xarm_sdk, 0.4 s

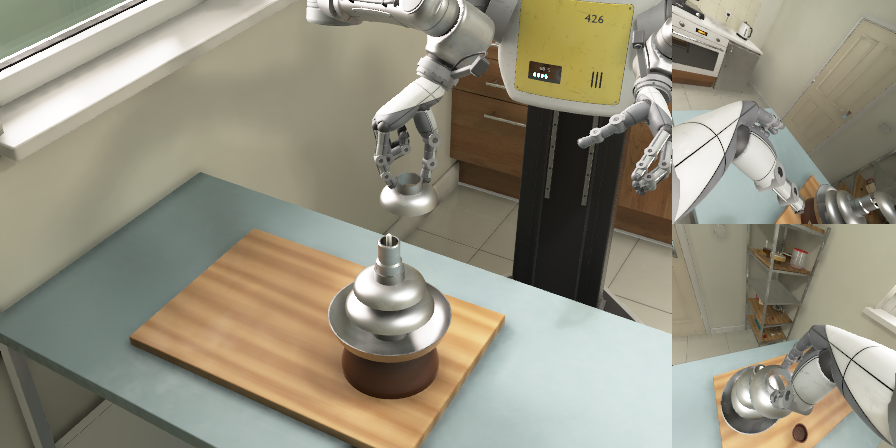R 736 -119 359, 26 20 -95, 59 -81 -1, 23, tips 14 23 134, 17 75 135, 7 48 68, -11 47 60. L 554 154 348, 72 -57 -39, -59 -80 8, 104, tips 9 10 133, 25 -112 135, 7 -113 135, -11 -113 131. Base. Camera 1808 279 1086, -73 -36 -58, -41 91 -4
right.set_servo_cartesian([735.6, -119.3, 358.6, -179.5, -18.9, 36.0])
right.set_gripper_position(184)
right.move_thumb(14.1, 23.1, 133.9)
right.move_index(17.1, 75.1, 134.9)
right.move_middle(7.0, 48.4, 67.8)
right.move_ring(-10.7, 47.0, 60.2)
left.set_servo_cartesian([554.5, 154.3, 347.5, 168.3, -66.5, -25.5])
left.set_gripper_position(850)
left.move_thumb(8.8, 9.9, 133.1)
left.move_index(24.9, -112.5, 134.8)
left.move_middle(6.5, -112.6, 135.3)
left.move_ring(-11.3, -113.2, 131.3)
base.move(0.0, 0.0, 0.0)

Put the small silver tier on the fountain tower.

right.set_servo_cartesian([794.5, -127.3, 346.5, -180.0, -19.6, 36.1])
right.set_gripper_position(62)
right.move_thumb(15.1, 36.6, 131.2)
right.move_index(18.5, 62.2, 131.9)
right.move_middle(7.0, 47.7, 68.3)
right.move_ring(-10.7, 46.3, 60.3)
left.set_servo_cartesian([554.7, 154.4, 347.4, 168.2, -66.5, -25.5])
